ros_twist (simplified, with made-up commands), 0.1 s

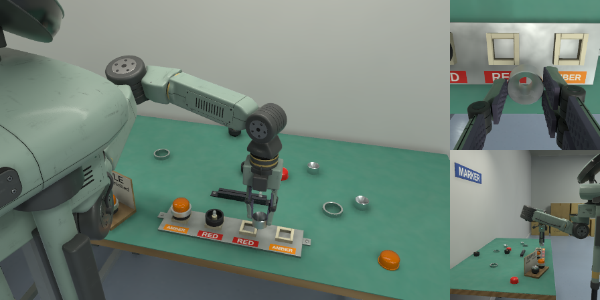R 554 -228 98, 1 0 -100, 26 -97 1, 36. Base. Camera -114 -499 716, 74 41 -52, 49 -87 1

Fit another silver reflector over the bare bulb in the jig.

twist: {linear: {x: -0.013, y: 0.236, z: 0.020}, angular: {x: 0.00, y: 0.00, z: 0.00}}
gripper: {position: 0.026}
cmd_vel: {linear: {x: 0.000, y: 0.000}, angular: {z: 0.00}}
